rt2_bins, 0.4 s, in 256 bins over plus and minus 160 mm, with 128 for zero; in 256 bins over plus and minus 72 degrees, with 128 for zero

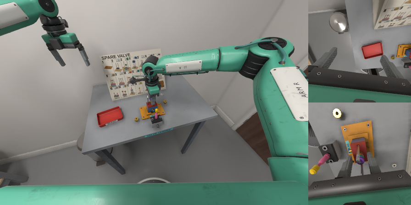R 563 7 107, 1 0 -100, 96 28 1, 37. L 625 378 302, 0 0 -100, 0 -100 0, 110. Camera 137 1 529, 69 -1 -72, -1 -100 0

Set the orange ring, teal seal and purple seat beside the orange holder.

0 128 128 130 128 128 128 225 128 128 128 128 128 128 0
